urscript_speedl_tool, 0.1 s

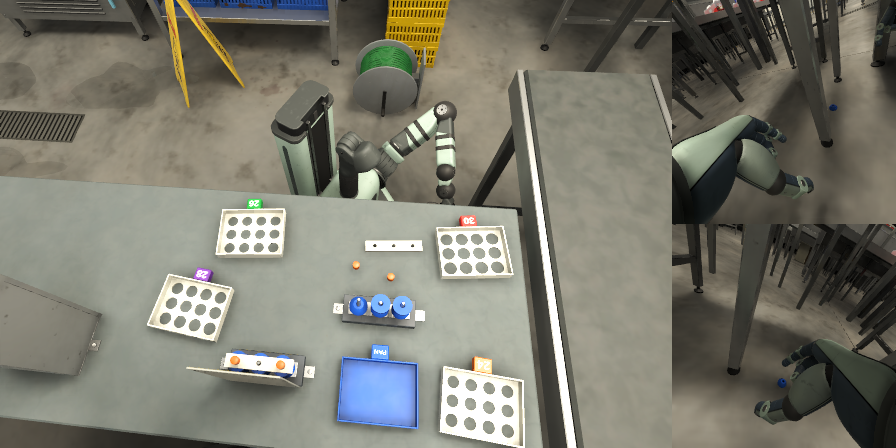R 175 1454 338, 17 91 38, 91 0 -41, 39, tips 12 4 104, 12 74 105, 5 36 62, -9 33 56. L 356 1456 630, -32 90 -28, -67 -1 74, 39, tips 12 -4 105, 13 -74 106, 5 -37 62, -8 -34 55. Base. Camera 1771, -4 90 43, 100 4 0

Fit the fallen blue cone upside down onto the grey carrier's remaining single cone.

speedl(in_tool([0.000, 0.000, 0.000, 0.00, 0.00, 0.00]), a=5) # right
rq_move(133) # right
set_thumb([0.000, 0.000, 0.000]) # right
set_index([0.000, 0.000, 0.000]) # right
set_middle([0.000, 0.000, 0.000]) # right
set_ring([0.000, 0.000, 0.000]) # right
speedl(in_tool([0.000, 0.000, 0.000, 0.00, 0.00, 0.00]), a=5) # left
rq_move(129) # left
set_thumb([0.000, 0.000, 0.000]) # left
set_index([0.000, 0.000, 0.000]) # left
set_middle([0.000, 0.000, 0.000]) # left
set_ring([0.000, 0.000, 0.000]) # left
set_base([0.042, -0.009, 0.15])
